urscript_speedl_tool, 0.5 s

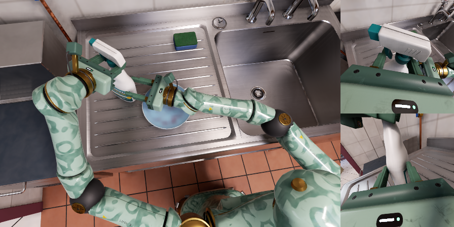R -117 587 301, -96 7 28, 28 1 96, 48. L -157 483 331, 36 49 79, 89 7 -45, 52. Camera 1575, 2 94 33, 100 -2 0

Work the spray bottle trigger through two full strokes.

speedl(in_tool([0.000, 0.000, 0.000, 0.00, 0.00, 0.00]), a=5) # right
rq_move(162) # right
speedl(in_tool([-0.001, -0.001, 0.000, 0.00, 0.00, 0.00]), a=5) # left
rq_move(52) # left
